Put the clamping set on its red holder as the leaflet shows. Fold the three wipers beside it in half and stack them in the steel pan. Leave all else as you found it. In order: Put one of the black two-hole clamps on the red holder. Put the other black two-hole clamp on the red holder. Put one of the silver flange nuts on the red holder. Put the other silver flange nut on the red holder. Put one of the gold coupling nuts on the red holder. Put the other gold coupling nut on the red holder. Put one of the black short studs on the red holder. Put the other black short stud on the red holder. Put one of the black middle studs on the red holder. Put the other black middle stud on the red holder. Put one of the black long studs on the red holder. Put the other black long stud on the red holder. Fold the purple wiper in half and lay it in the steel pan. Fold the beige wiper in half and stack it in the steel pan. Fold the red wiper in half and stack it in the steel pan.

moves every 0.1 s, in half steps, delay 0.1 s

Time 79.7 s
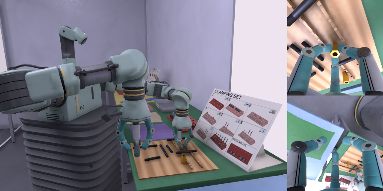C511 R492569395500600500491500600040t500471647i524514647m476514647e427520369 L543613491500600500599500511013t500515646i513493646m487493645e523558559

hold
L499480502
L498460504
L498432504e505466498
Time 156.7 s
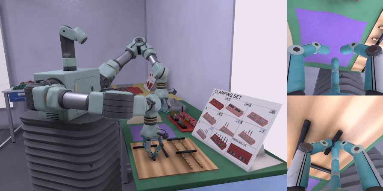C511 R505616474499600500402499479005t500484646i506504646m494504646e478541412 L524591557500600501577501436026t500521633i518489633m482489633e492490604

Rt500501499i501500499m498500499
Rt500498500i508504500m492504500
Ri510505501m490505501
Rt500498500i511505501
Rt500498501i506503501
hold
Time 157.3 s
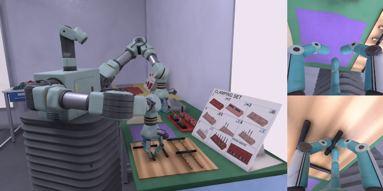C511 R505616474499600500402499479018t500482646i514508646m485508646e478541412 L524591557500600501577501436026t500521633i518489633m482489633e492490604

hold
R496480500t500499500i502501500m498501500
R496460498
R495436488501504498500i501501500
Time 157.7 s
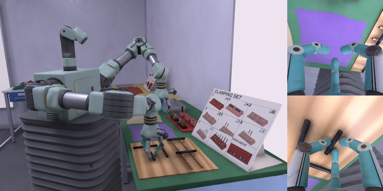C511 R505615475499600500402499479024t500480647i517510647m483510647e478541412 L524591557500600501577501436026t500521633i518489633m482489633e492490604

R493426471498506499500
R488432442500514500500
R484446415500520500500
R481458395500524500500
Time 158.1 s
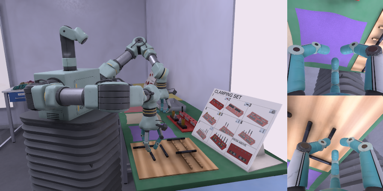C511 R504604469500600500401500484025t500479647i518511647m482510647e475533408 L524591557500600501577500436026t500521633i518489633m482489633e492490604

R479464390500526500500
R480464388500526500500
R479466390500526500500
R479464390500524500500
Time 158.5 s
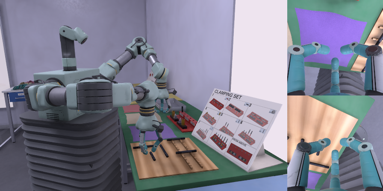C511 R501598450500600500400500499025t500479647i518511647m482510647e464529393 L524591557500600501577501436026t500521633i518489633m482489633e492490604

R477466389498524499500
R478466387498526499500
R478466387498526499500
R480466388500526500500
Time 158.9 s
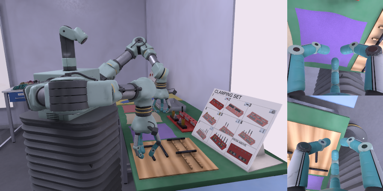C511 R498592431501600500401501514025t500479647i518511647m482510647e451526381 L524591557500600501577501436026t500521633i518489633m482489633e492490604

R479464390500526500500
R479466390499526502500
R480464392500526500500
R481468399500522500500
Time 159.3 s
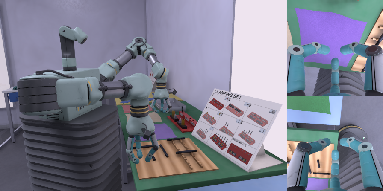C511 R495587412500600500404500529025t500479647i518511647m482510647e437523373 L524591557500600501577501436026t500521633i518489633m482489633e492490604

R482472414498520499500
R485478434497514501500
R490484454498510499500
R495490475500506500500
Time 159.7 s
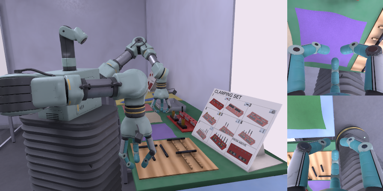C511 R492582397500600500408500540025t500479647i518511647m482510647e428522369 L524591557500600501577501436026t500521633i518489633m482489633e492490604

hold
hold
hold
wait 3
R499498502
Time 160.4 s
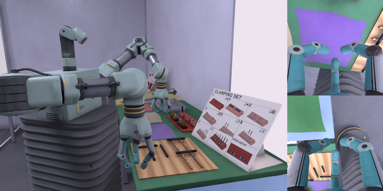C511 R492582395501600500409500541025t500479647i518511647m482510647e426522369 L524591557500600501577501436026t500521633i518489633m482489633e492490604

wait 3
L498496504500498500500
L499494511500496500500
L499490520501492498500
L499486529501488498500
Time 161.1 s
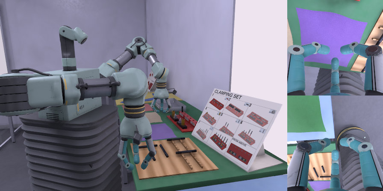C511 R492582395500600500409500541025t500479647i518511647m482510647e426522369 L524591557500600501578501437026t500521633i518489633m482489633e492490604

L498484538502484496500
L497482544499482497500e472506535
L496482550499478497500e467510541
L494482554499474497500e463516548
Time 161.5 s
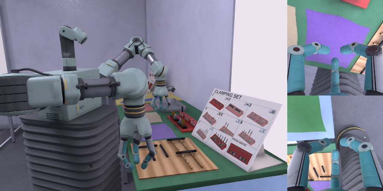C511 R492582395501600500409500541025t500479647i518511647m482510647e426522369 L524588564501600501583499445026t500521633i518489633m482489633e488490609

L490482558499472497500e460516547
L486484561498470499500e455520551
L482488560497470501500e454526553
R497498501 L479492557496468503500e456536554
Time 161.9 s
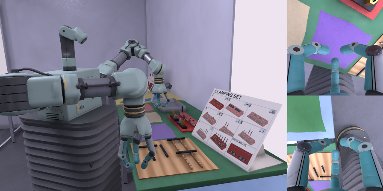C511 R492582395501600500409500541025t500479647i518511647m482510647e426522369 L523586574502600500591498459026t500521633i518489633m482489633e480493618

L477498553494468503500e456544554
L473502547494468503500e456552554
L471510541491470504500e460560551
L470514532490472506500e466568548
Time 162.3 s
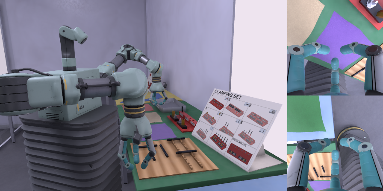C511 R492582396500600500409500541025t500479647i518511647m482510647e426522369 L519586582501600496597498478026t500521633i518489633m482489633e471500628

L471520521489474508500e473574542
L473524508488476510500e483582536
L474528498489480512500e493590530
L480528487489484512500e500592525
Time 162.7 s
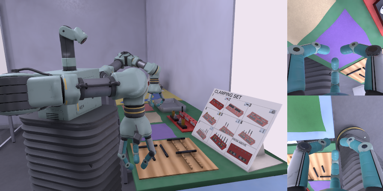C511 R492582396501600500409500541025t500479647i518511647m482510647e426522369 L514590585498599489600502493026t500521633i518489633m482489633e464512636

L483528477490490511500e512594515
L487526468491494509500e520596508
L492524460493498510500e531590501
L497520453494500508500e543584491
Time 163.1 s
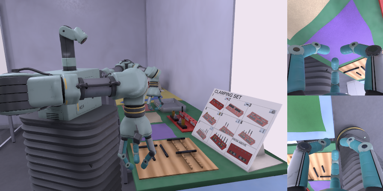C511 R492582396501600500409500541025t500479647i518511647m482510647e427522369 L512595581492598482600508499026t500521633i518489633m482489633e465527640

L502516449496504507500e550578483
L505510444498506504500e556570475
L509502444502508501500e561560471
L512496443504510500500e566546465
